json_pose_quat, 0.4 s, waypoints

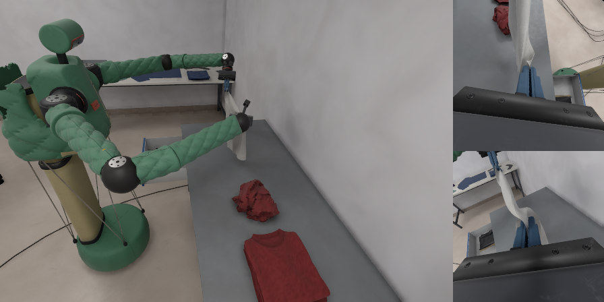R 899 -278 1272, 31 88 -36, 94 -33 0, 2. L 904 103 1278, -16 -70 -70, -98 22 1, 2. Base. Camera 569 -1282 1814, 21 79 -58, 98 -21 5
{"right": {"position": [0.899, -0.278, 1.272], "rotation": [0.328, -0.673, -0.477, -0.460], "gripper": 0.002}, "left": {"position": [0.904, 0.103, 1.278], "rotation": [0.305, 0.576, -0.719, 0.241], "gripper": 0.002}, "base": [0.000, 0.000, 0.000]}

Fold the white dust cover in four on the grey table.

{"right": {"position": [0.909, -0.278, 1.265], "rotation": [0.329, -0.673, -0.477, -0.460], "gripper": 0.000}, "left": {"position": [0.913, 0.103, 1.272], "rotation": [0.305, 0.577, -0.719, 0.240], "gripper": 0.000}}
